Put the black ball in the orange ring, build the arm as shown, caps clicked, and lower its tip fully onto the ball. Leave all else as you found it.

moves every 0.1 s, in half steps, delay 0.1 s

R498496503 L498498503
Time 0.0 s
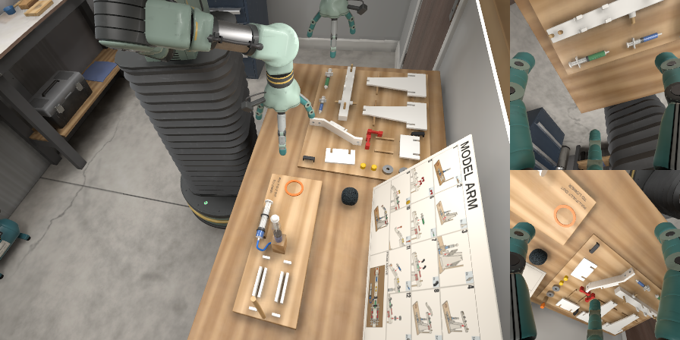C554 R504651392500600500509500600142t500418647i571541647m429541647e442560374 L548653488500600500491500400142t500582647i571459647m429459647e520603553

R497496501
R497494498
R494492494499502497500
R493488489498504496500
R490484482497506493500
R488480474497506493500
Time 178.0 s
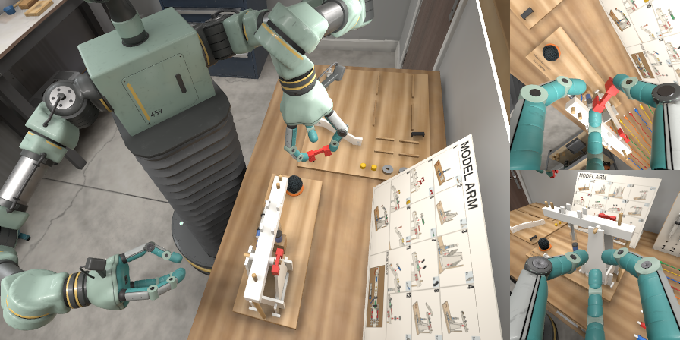C554 R449640296594522525512549413020t500482646i515509647m484509647e334642317 L517625350521597491593477471043t500533646i518490643m471483646e540587413

L401506401478428501500e411494391
L402514402477428503500e408502396
L406520404476430502500e404506403
L407528405476430502500e401516408
L406534404474430501500e391524409
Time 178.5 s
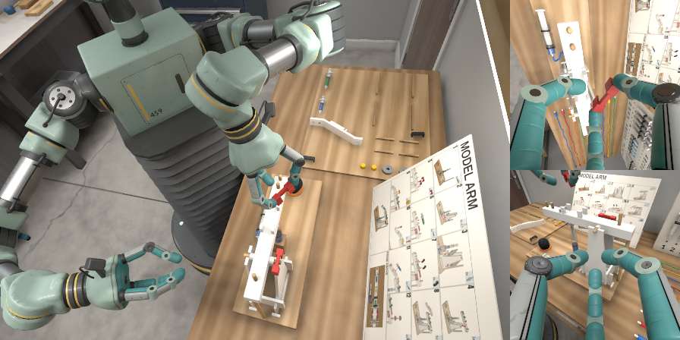C554 R449640296594522525512549413020t500482646i515509647m484509647e334643317 L494628325527596489593478531043t500533646i518490643m471483646e517586386

L410538409476434502500e391526421
L420542420476442502500e399532431
L445542444482458503500
R501496505 L467540469487474502500
L487534490
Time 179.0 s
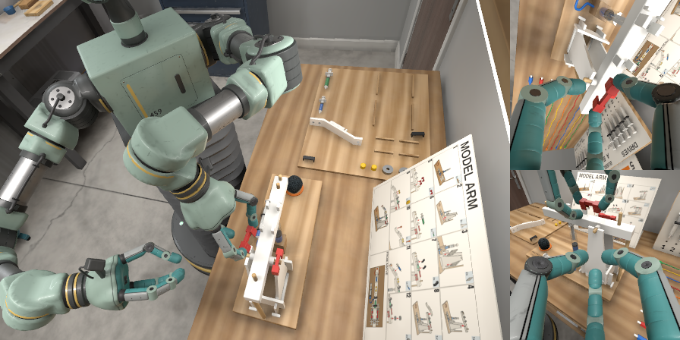C554 R449640296594522525512549413020t500482646i515509647m484509647e334642317 L478636308531594487572486568043t500533646i518490643m471483646e500591374

L496524500
L501514503
L501504503
hold
hold
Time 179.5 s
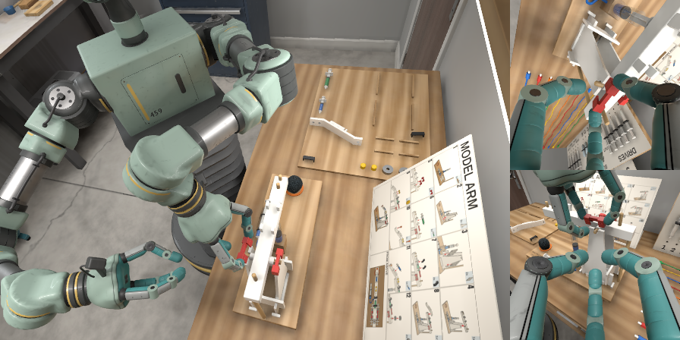C554 R449640297594522525512549413020t500482646i515509647m484509647e334642317 L477641306531594486569488572043t500533646i518490643m471483646e499595372

hold
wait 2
R502496504 L501498505
R504496505 L505498508
hold
hold
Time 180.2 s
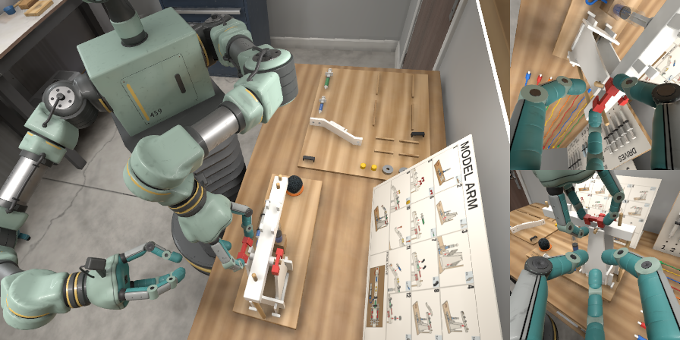C554 R449640296594522525512549414020t500482646i515509647m484509647e334642317 L477641307531594486569488572043t500533646i518490643m471483646e499595372

hold
hold
L496504502498500496500
L493512503497502493500
L493514503e490502497
L498510503e492498498
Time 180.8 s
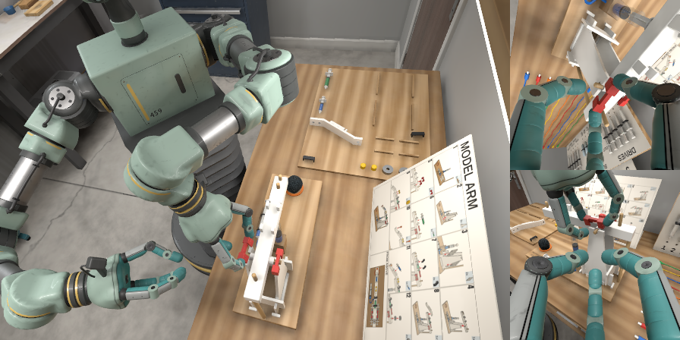C554 R449640297594522525512549413020t500482646i515509647m484509647e334642316 L477642307533593485569488572043t500533646i518490643m471483646e500595372

L500506504
hold
hold
L502498504
L503498502
